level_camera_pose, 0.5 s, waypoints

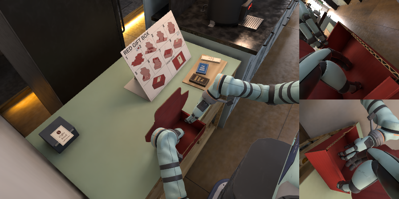R 129 774 513, -32 91 27, -65 0 -76, 38, tips 11 14 104, 17 65 105, 4 64 105. L 55 838 428, -10 99 8, -62 1 -78, 40, tips 12 -13 104, 17 -67 105, 3 -64 105. Base. Camera 853, -6 78 62, 100 7 0
R532694378468591527435500424038t500500500i500500500m500500500 L514709357490599508438501422040t500500500i500500500m500500500 B500500500

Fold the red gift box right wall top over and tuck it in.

R533680387501600496421499439040t501500500i500501500m500501500 L510708365473592529428501430040t501500500i500501501m500499500
